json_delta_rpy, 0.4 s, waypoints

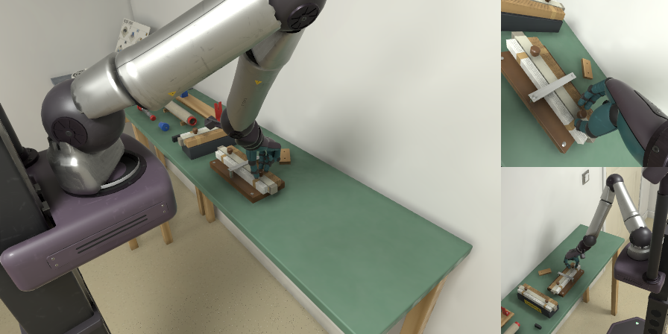R 459 65 66, 0 -1 -100, 94 34 0, 25, tips 15 27 125, 24 67 125, 6 67 126, -10 40 66, -22 39 60. Base. Camera -29 -531 594, 50 66 -56, 77 -63 -5

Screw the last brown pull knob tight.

{"arm": {"position": {"x": -1.2, "y": -2.6, "z": 0.3}, "rotation": {"roll": 0.1, "pitch": -0.1, "yaw": 58.1}, "thumb": {"thumb_x": -0.1, "thumb_y": -0.4, "thumb_z": 0.0}, "middle": {"middle_x": 0.0, "middle_y": 0.4, "middle_z": 0.0}, "ring": {"ring_x": 0.0, "ring_y": 0.0, "ring_z": 0.1}, "little": {"little_x": 0.1, "little_y": 0.0, "little_z": 0.0}}, "base": {"forward": 0.0, "left": 0.1, "turn_left": 0.0}}
